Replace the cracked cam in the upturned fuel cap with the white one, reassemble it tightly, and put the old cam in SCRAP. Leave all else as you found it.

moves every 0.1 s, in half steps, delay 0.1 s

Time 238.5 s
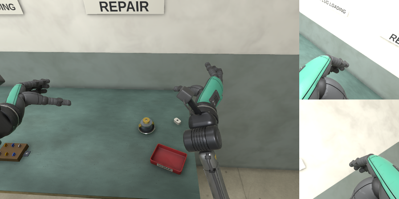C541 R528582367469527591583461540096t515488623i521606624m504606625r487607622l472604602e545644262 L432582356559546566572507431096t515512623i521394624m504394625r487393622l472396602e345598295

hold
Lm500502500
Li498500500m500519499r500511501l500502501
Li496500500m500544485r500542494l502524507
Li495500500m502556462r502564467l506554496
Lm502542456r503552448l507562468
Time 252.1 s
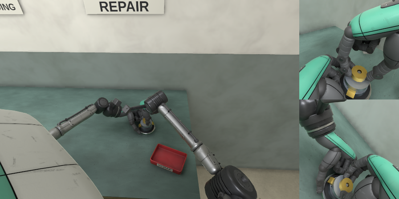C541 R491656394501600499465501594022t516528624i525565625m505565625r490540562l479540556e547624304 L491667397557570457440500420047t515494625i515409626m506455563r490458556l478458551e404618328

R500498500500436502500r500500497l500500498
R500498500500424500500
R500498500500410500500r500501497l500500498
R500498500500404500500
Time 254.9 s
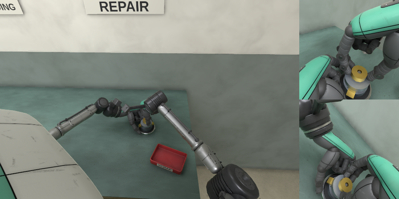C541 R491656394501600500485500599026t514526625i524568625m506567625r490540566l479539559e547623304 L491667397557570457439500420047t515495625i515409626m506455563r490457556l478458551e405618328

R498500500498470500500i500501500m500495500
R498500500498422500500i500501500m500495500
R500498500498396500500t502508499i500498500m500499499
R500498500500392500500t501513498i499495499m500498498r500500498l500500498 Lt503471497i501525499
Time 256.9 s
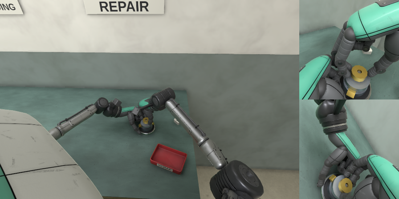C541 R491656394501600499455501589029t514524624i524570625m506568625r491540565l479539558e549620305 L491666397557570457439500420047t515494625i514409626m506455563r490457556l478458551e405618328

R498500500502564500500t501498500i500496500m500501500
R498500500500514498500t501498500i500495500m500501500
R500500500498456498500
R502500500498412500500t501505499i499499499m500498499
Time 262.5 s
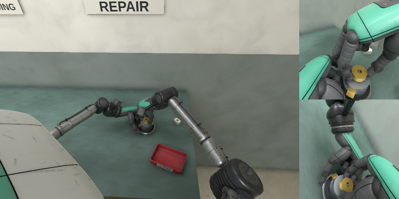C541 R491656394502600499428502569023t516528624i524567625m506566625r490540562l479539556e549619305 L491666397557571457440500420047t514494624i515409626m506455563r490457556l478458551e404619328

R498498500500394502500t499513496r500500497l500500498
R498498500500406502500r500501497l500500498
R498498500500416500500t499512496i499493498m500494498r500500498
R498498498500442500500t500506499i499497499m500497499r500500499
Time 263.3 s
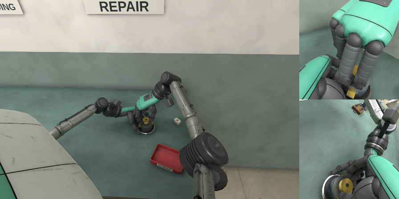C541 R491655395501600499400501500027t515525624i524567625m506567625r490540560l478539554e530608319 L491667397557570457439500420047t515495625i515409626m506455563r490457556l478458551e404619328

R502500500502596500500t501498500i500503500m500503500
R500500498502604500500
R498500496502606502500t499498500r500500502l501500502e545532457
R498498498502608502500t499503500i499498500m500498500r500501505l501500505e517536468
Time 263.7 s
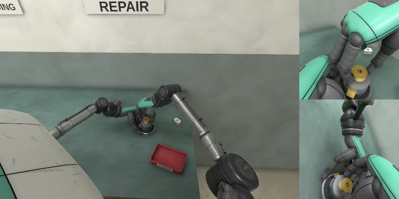C541 R491656394502600500423502564032t516524624i524571625m506570625r490540561l478539555e547617308 L491666397557570457439500420047t515494625i515409626m506455563r490457556l478458551e405618328

R498498498500610502500t499505500i499495500m500496500
R498500500500608500500m500496500l500500503
R498500500502570500500t499500500i500495500m500496500
R498498500500520500500t501503499i500499500m500499500
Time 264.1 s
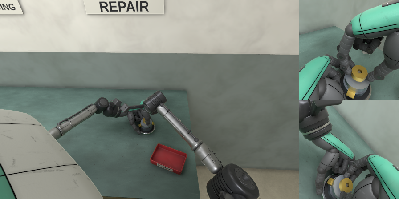C541 R491656394500600500488500599026t514526625i523567625m506567625r490541565l479539559e547623304 L491666396557570457439500420047t515494625i515409626m506455563r490457556l478458551e405618328

R500500500498460498500t502509498i500498499m500498499r500500499l500500499
R502500500498414498500t502515496i499496498m500496498r500500497l501500497
R502498500500394500500t501515496i499494498m500495498
R500498502500392502500m500494498r500500497
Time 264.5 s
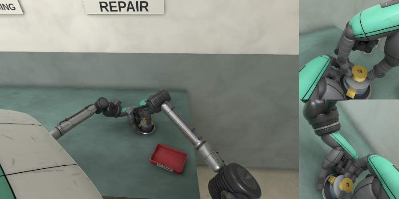C541 R491656394501600499454501589024t516528624i524567625m506567625r490541564l479539558e548622304 L491666397557571457439500420047t515494625i515409626m506455563r490457556l478458551e405618328

R500498502500390502500i499493499r500500497l501500497
R498498500498388502500
R498496500498396502500r500500497
R498498500500408500500i499493498r500500497l500500498
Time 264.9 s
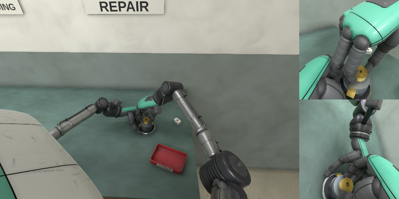C541 R491656394501600499405501531024t516528624i524567625m506566625r490540561l480539555e543617310 L491666397557571457440500420047t515494625i515409626m506455563r490457556l478458551e405618328

R496498498500422500500t500510498i499495499m500496499r500500498
R496498496500454500500t500503500i500498500m500499500r500500501l501500500
R498498496498486500500t500499500i500501500m500501500l500500501
Ri500502500m500502500
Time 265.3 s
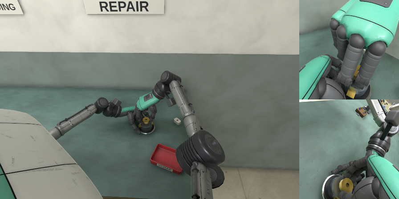C541 R491655395500600500401500487025t516527625i524567626m506566625r491540559l479539553e528607320 L491666397557570457439500420047t515495625i515409626m506455563r490457556l478458551e405618328

R500498498t500499500i500503500m500502500l500500501
Rt500499500i500503500m500503500
hold
R500500500500508500500t501499499m500501500
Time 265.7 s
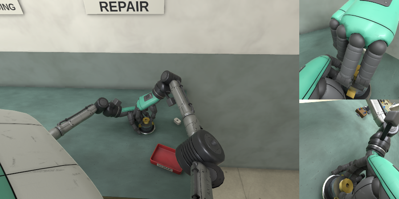C541 R491655394501600499401500488031t515525625i524570625m506570625r491540560l479539555e528607320 L491666397557570457439500420047t515494625i515409626m506455563r490457556l478458551e405618328

R500500502500538500500
R502500502502570500500
R502500500502592500500
R502498498502604500500t499500500r500500502l500500502e580538444
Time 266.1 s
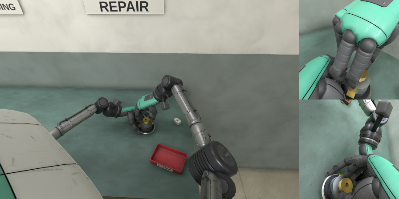C541 R491655395501600500402501521031t516524624i524571625m506570625r491540560l479539555e536613315 L491666397557570457439500420047t515494625i515409626m506455563r490457556l478458551e405618328

R498498498500608500500t499499501m500501500r499500503l500500503
R496498498502608502500r499501503
R496500498502608502500t499503500i500495500m500496500r500500504l500500503
R496500498500610502500t500505500r500500503
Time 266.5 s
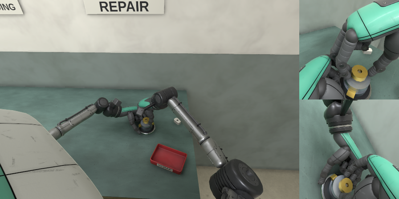C541 R491656394501600500445501583033t515523624i524571625m506571625r490541563l479539557e549619305 L491666397557570457439500420047t515494625i515409626m506455563r490457556l478458551e405618328

R498498500500592500500t500505500i500495500
Rt500499500i500494500m500496500
R500500500500490500500t501502500i500498500m500499500
R500500500498436500500t501508498i499497499m500497499r500500499l500500499
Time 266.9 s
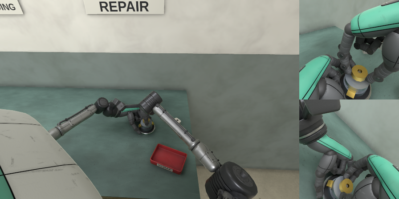C541 R491656394501600500490500600026t514524625i524565626m506566625r490540566l479539559e546622305 L491666397557570457439500420047t515494625i515409626m506455563r490457556l478458551e405618328

R502500500498402500500t502515496i499496498m500496498r500500497l501500497
R502498500500392500500t501516496i499493498m500494498
R502496502500390502500t500515496i499492498r500500497
R500496502500388502500r500500497l501501498
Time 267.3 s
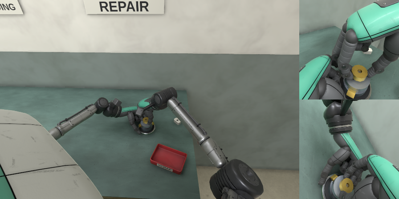C541 R491656394501600499424502565024t516527624i524566626m506566625r490540563l479539556e547618307 L491666397557571457440500420047t515494625i515409626m506455563r490457556l478458551e405618328

R498496502500392502500l501501498
R498496500500404502500m500494498r500500497l500500498
R498498500498414500500t499514497r500500497l500500498
R498496498500434500500t499508498i499496499m500496499r500500499l500500499
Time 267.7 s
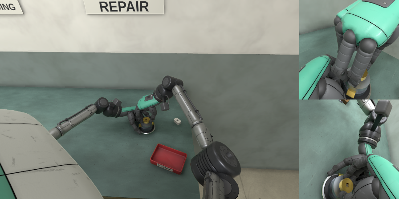C541 R491656395501600500400501508024t516527624i524566626m506566625r490540560l479540554e537613315 L491666397557570457440500420047t515494625i515409626m506455563r490457556l478458551e405618328

R498496496500468500500t500501500i500499500m500499500r500500501l500500501
R500498498500510500500t500499500i500501500m500501500
R500498500500552500500t500499500i500502500m500502500
R502498500500578500500t500499500i500503500m500503500e585548452
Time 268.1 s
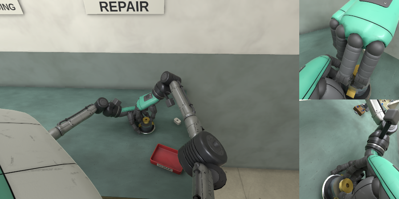C541 R491655395501600500400501503027t516525625i524567626m506567625r490540561l479540555e533610317 L491666397557570457439500420047t515494625i515409626m506455563r490457556l478458551e405618328

R502498498500592500500t500498500i500503500m500503500
R500498498500600500500
R496498498502606502500
R496500498502608502500t499501500i500498500m500499500r500500504l500500504e525534465
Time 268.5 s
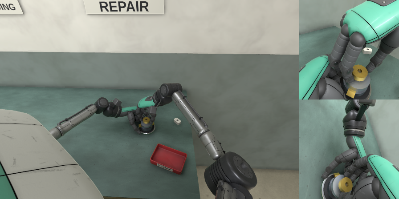C541 R492655395502600499420502560032t516523624i524570626m506570625r490540561l479540555e546616309 L491666397557570457439500420047t515494625i515409626m506455563r490457556l478458551e405618328

R496500498500608502500t499506500i500493500m500495500r500500506l500499505
R496500498500610502500r500500505
R498498500502584500500t500505500i500493500m500495500
R498498500500536500500t501502499i499497499m500499499
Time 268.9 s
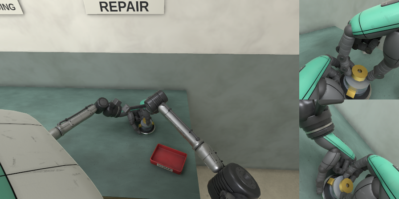C541 R491656394500600500488500599025t513526625i524566626m506566626r490540566l478539560e547623304 L491666396557570457439500420047t515494625i515409626m506455563r490457556l478458551e405618328

R500500500498478498500t503508498i499495498m500497498r500500499l501501499
R500500500498426498500t503514497i499493498m500495498r500500497l501500497
R502498500500398500500t503517496i499491498m500494498 Lt500474497i502527499
R500496500500392502500t501516496r500500497l501500497
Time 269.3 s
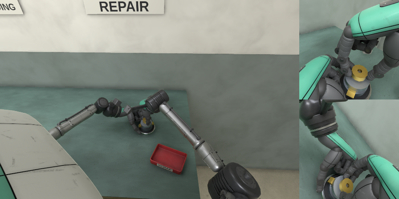C541 R491656394501600499459501591024t515527625i524565626m506565625r490540564l479539558e548622304 L491666397557571457439500420047t515494625i515409626m506455563r490457556l478458551e405618328

R500496500500390502500i498490497m500494498r500500497l501501497
R498498500498388500500r500500497
R498496500500394502500r500500497l500500498
R498496500500406502500t500515496r500500497l500500498
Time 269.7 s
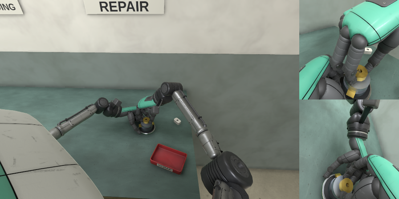C541 R491656395501600499407501536023t515527625i524565626m506565625r491540561l480540555e544617310 L491666397557570457440500420047t515494625i515409626m506455563r490457556l478458551e405618328

R498498500500418500500i499491497m500495498
R498496498500442498500t500507498i499496499m500498499r500500499
R498496498500478500500t501500500i500501500m500501500r500500502l500500501
R502498500500520500500t500499500r500500502
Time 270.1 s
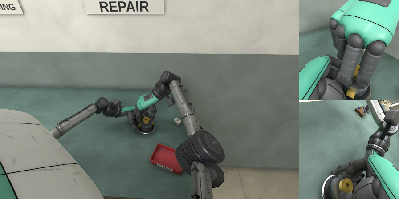C541 R491655395501600499401500487024t515526625i524565626m506565625r491540559l479540553e528607320 L491666397557570457440500420047t515494625i515409626m506455563r490457556l478458551e405618328

R504498500502558498500t500499500i500502500m500502500
R504498498502582498500t500499500i500502500m500502500
R502500498500598500500t501497500i500503500m500503500
R500500500500608502500t500497500i500505500m500504500r500500502l500500502e572532446
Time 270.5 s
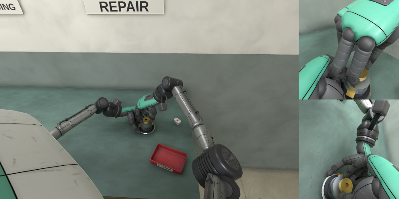C541 R491655395501600500405501530029t515524625i524568626m506568625r491540560l479540554e538614314 L491666397557570457439500420047t514494624i515409626m506455563r490457556l478458551e405618328

R498500498502610502500t500498499i499503499m500503500r499501504l500500504
R498500498502608500500
R498500498500610500500t500501500r500500503l500499502
R498498500502608500500r500500502l500500502 Lt502473497
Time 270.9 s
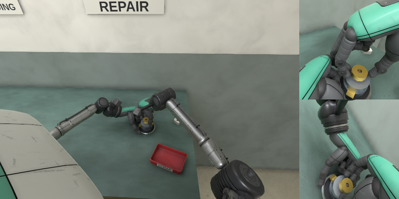C541 R491656394501600499453501588034t515522624i523571625m506571625r490540564l479540558e549619305 L491666396557570457439500420047t514494624i515409626m506455563r490457556l478458551e405618328

R496500500502572500500
R498498500500530500500i500499500
hold
R502498500500502500500
